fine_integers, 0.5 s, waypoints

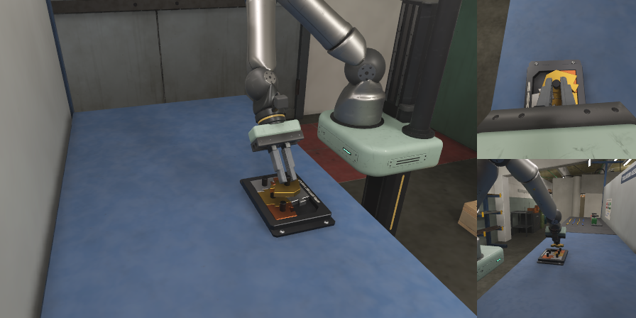R 421 301 86, -4 67 -74, 100 5 0, 13. Base. Camera 748 951 517, -28 -84 -47, -95 31 0
42099,30083,8646,-17428,-18274,-6687,1329,0,0,0

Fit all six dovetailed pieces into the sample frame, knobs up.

38601,32063,7932,-14346,-20197,-5541,28,-1,-55,0
